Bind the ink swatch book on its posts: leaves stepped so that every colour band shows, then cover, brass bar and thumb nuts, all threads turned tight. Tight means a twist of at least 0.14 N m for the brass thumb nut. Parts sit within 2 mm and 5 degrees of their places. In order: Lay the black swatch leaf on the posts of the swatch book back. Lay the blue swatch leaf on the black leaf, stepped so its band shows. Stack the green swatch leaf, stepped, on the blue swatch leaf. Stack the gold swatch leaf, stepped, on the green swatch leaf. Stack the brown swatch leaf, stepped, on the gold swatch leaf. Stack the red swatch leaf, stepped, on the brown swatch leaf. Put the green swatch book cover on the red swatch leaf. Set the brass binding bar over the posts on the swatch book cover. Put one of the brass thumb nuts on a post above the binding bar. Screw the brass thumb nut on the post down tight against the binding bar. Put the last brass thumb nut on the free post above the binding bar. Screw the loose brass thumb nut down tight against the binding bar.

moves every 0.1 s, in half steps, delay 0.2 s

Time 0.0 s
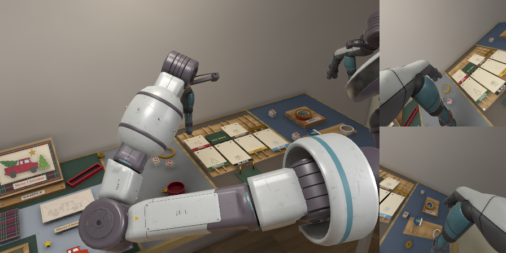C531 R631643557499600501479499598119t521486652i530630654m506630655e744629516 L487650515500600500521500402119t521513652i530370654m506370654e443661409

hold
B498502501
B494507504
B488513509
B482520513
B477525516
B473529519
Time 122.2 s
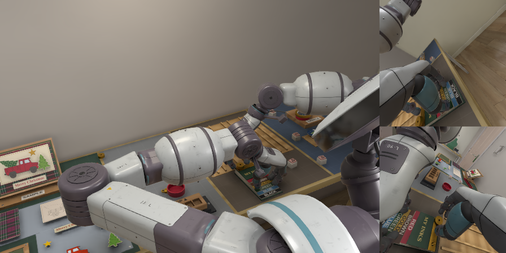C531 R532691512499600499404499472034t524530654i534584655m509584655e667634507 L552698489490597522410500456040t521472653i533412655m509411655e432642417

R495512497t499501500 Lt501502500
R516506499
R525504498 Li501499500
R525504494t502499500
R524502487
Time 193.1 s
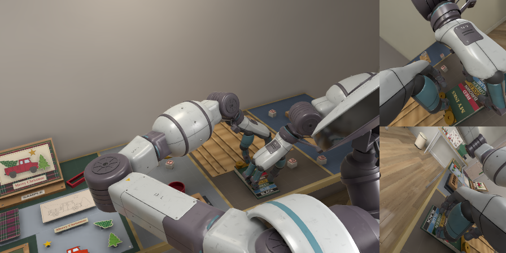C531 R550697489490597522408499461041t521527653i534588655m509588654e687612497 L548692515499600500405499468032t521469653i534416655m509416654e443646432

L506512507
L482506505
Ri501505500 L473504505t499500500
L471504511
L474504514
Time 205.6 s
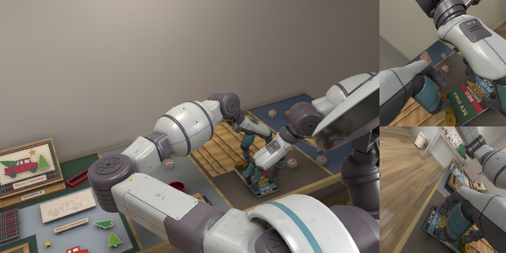C531 R550697489490597522408499461044t521524653i534588655m509589654e687612497 L548694518500600499405500468035t523471653i534416655m509416654e445648434

Rt500499500 L503502523t498496500
Rt500499500i501505501 L505500522
Rt500499500 L496490518t501496500e506488507
Rt500501500 L487480509t502498500e496484498
R501518503 L493484468t503500500e479488479
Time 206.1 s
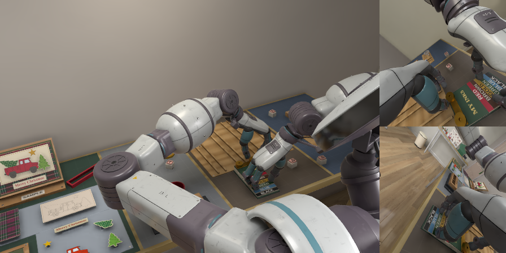C531 R550697489490597522408499461043t521525653i534588655m509589654e686612497 L548694524500600499405500468032t518468654i534416655m509416654e447649437

Rt500501500 L511498433t502501500e470496469
L533512447e490500489
Rt500502500 L549520485e515506516
Ri501505500 L532518508
Rt501504500 L504512511
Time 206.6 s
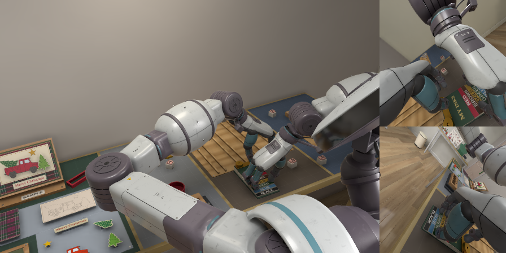C531 R550697489490597522408499461044t521525653i534588655m509589654e687612497 L551692515500600500405500468032t521468654i534416655m509416654e444647433

Ri500503500 L481506507
Ri500501501 L472506507
Ri500501501 L472506513t497503500
Rt502504500i500501501 L476504518
L482504520t495503500
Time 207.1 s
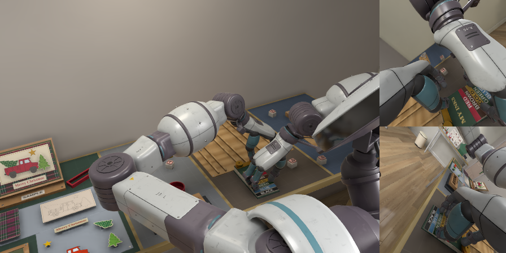C531 R550697489490597522408500461044t520526654i534590655m509589654e686612497 L551694516500600499405500468030t524466653i534416655m509416654e445648434

L485504522
Rt503505499i500501500 L491504524t495499499
L497504525t497497499
Rt503505499i501500500 L504504524
Rt502505499 L504500524t499496499e510494511
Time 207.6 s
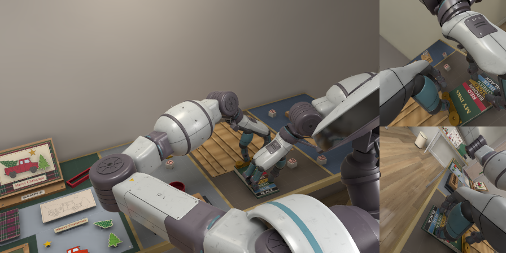C531 R550697489490597522408500461042t521527653i534590655m509589654e686612497 L547694521500600499405500468036t520472653i534416655m509416654e445649434

Rt502504500 L495490520t500496499e506488507
Ri500499501 L484482510t501496500e496488498
L484496482t502499500e481496480
L491516458t502500501
Rt501502500i500499500 L495518467
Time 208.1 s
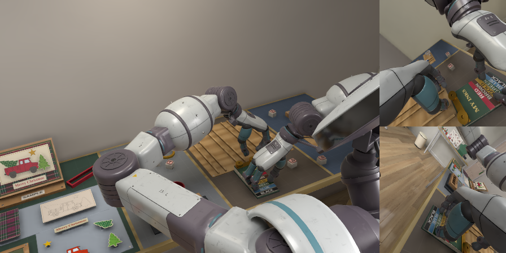C531 R550697489490597522408499461040t522529653i534590655m509589654e687612497 L546692524500600499405500468031t519467653i534416655m509416654e447647437

Ri500499500 L499510488t501501500
Rt500502500 L500504500
Rt500501500
hold
hold
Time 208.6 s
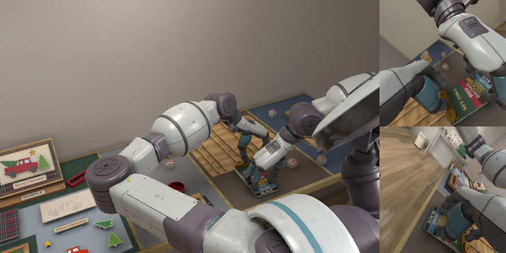C531 R550697489490597522408499461040t522529653i534589655m509589654e687612497 L546694518500600499405500468032t521468653i534416655m509416654e443648432

L508490488
Rt499500500i500499500 L519482478
L538492484
L549512498e520500523
Rt500499500i501499500 L532520508e518502519
L504512511
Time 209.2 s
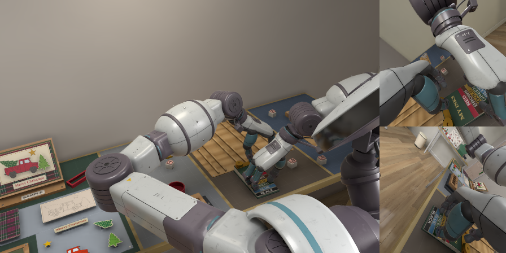C531 R550697489490597522408499461040t522528653i533588655m509589654e687612497 L552692515500600499405500468032t521468653i534416655m509416654e444647433

L483506508
L475504506
Rt499499500i500498500 L473504510t498502501
Rt499499500 L477504516
L482504520
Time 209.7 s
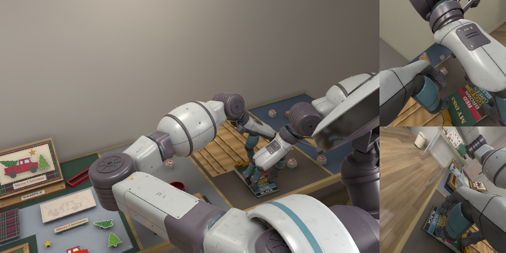C531 R550698489490597522408499461040t522528653i534588655m509589654e687612497 L551694516500600499405500468031t524467653i534416655m509416654e445648434

Rt499499500 L487504523t496500500
Rt499499501 L494502523
L498502523t496498499
L504504524t497497499
Rt499498500 L506502525t499496499
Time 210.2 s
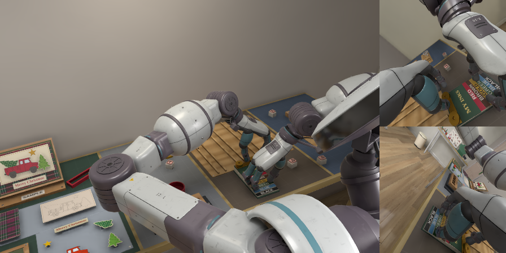C531 R550698489490597522408499461040t522528653i533588655m509589654e687612497 L547694521500600499405500468035t521471654i534416655m509416654e445649434

L497490521e506488507
L486482511t501496500
Ri501499500 L484496482t502499500
L491516458t502501500
Rt499497501 L495518467
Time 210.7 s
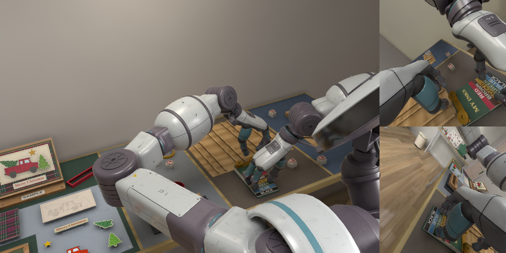C531 R550698489490597522408499461040t522528653i534588655m509589654e686612497 L546691524500600499405500468031t519467653i534416655m509416654e447647437

L500510487
hold
hold
hold
L498504504501492498500
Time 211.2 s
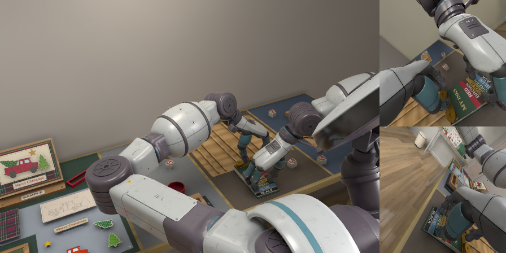C531 R550698489490597522408499461040t521528653i534588654m509589654e686612497 L546694518500600499405500468032t521468653i534416655m509416654e444649432

Rt499496500 L499504502501484498500t500499500i500502500m500501500
Lt500496500i500505500m500505500
Ri500500501 L501502503t500492500i500508500m500508500
Lt500490500i500505500m500510500
Lt500497500i500505500m500505500
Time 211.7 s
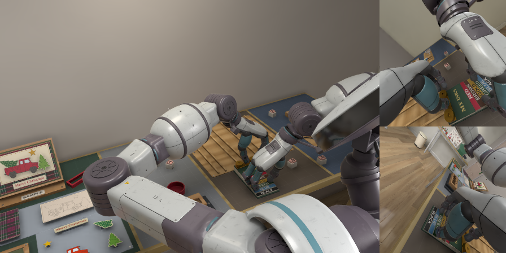C531 R550698489490597522408499461040t521528653i534587654m509589654e686612497 L545694518501600500408501461027t521466653i534419655m509418654e442649431

Ri500501500 L499502502i499501499m500500499
Rt499497501 Lt501493498i499504499m500503498
Ri500502500 Lt502487496i499505498m500506497
L499502502498506499500t502485495i499506498m500507497
L499504502498536499500t501485496i499507498m500508497
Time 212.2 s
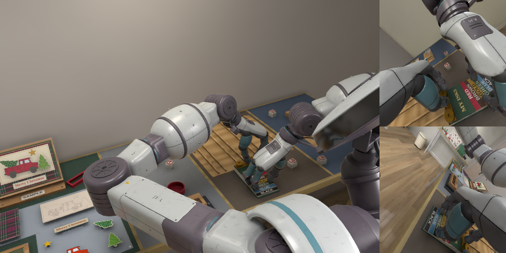C531 R550698489490597522408499461040t521528653i534588654m509589654e687612497 L545694518501600500408501462018t521462653i533425654m509422654e442649431

L501504503500570500500t501492498i500504499m500506498
L501504503500586500500t501491498m500507498
L501506503499590502500t501489497i499505499
L501504503499592502500t501486496m499508497e573502567
Rt500496500 L501504503497592501500t501485496
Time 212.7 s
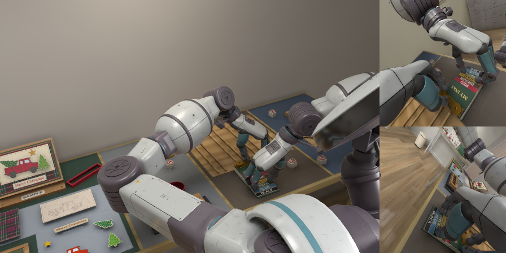C531 R550698489490597522408500461040t521528653i533588654m509589654e686612497 L545695518501600500401501511016t522461653i534426654m509423654e449653438

L501504503497590501500e579486563
Ri501502501 L501504503498590504500i499505498m500507497e577472557
L504506502500590504500e569438551
L504504502498584504500t501489497i500504499m500505498e560410543
L502500501498554504500t500496499i500501500m500501500e538422527
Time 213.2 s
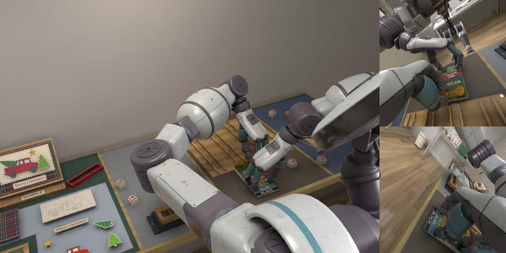C531 R550698489490597522408499461041t521527653i534588654m509589654e686612497 L545695518502600500442501582015t522462653i533427654m508424654e468651454

Ri501503501 Lt499500499i500499500m500499500e516456509
Rt500496501m501499500 L500500500499504502500t499500500m500498500
L499500502i500498500m500498500
Lt499499499m500498500
Ri500504501 Lt499501499i500496500m500496500
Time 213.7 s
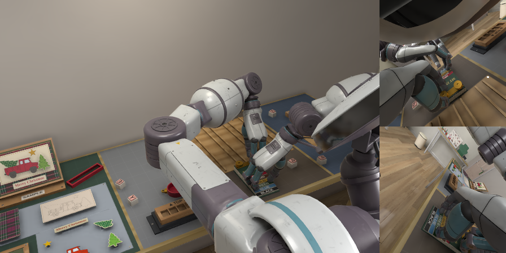C531 R550698489490597522408499461040t521527653i534587655m509589654e687612497 L546694518500600499472501596019t523464653i533426654m508423654e477637460

Lt499505499i500492500m500494500
Rm499500500 Lt499506500
L499502502500494500500t499504501i500494501m500497501
L499504502501462498500t500500501e470504484
L498504504499428497500
